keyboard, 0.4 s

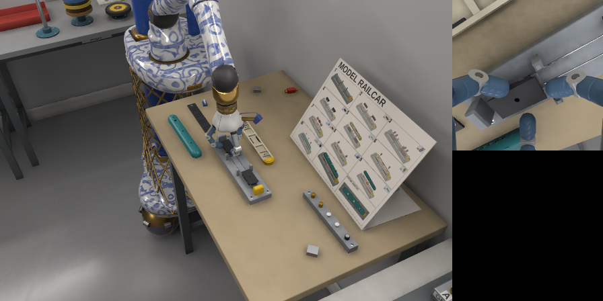R -20 910 1016, 2 100 -2, -59 -1 -81, 41, tips 0 -29 133, 25 14 132, -24 14 132. Base. Camera 950, -2 67 74, 100 3 0

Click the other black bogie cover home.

> a2 r2 w6 i1 j1 x25 thumb 0 9 0 index -8 -5 0 middle 8 -5 0
